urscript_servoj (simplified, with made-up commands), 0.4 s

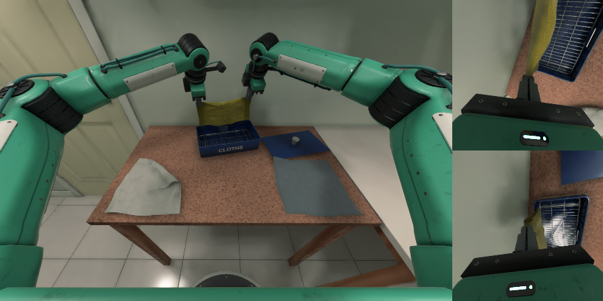R joints 105 22 -94 71 -93 76 -53, 783 -100 215, 42 9 -90, -88 -20 -43, 2. L joints 102 24 -86 82 76 -92 -20, 728 112 215, 41 9 -91, -89 -20 -42, 2. Torso joints 499. Base. Head 0 43. Camera 139 0 495, 73 0 -68, 0 -100 0
right: servoj([1.8389, 0.3867, -1.6327, 1.2356, -1.6174, 1.3333, -0.9244])
right: rq_move(251)
left: servoj([1.7822, 0.4220, -1.5036, 1.4343, 1.3291, -1.6006, -0.3552])
left: rq_move(251)
set_torso([0.499])
set_base([0.000, 0.000, 0.0000])
set_head([-0.0001, 0.7494])

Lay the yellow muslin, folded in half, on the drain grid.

right: servoj([1.7766, 0.3884, -1.6540, 1.2275, -1.6570, 1.2709, -0.9262])
right: rq_move(255)
left: servoj([1.7129, 0.4194, -1.5254, 1.4008, 1.2736, -1.5340, -0.3720])
left: rq_move(253)
set_base([0.000, 0.000, 0.0001])
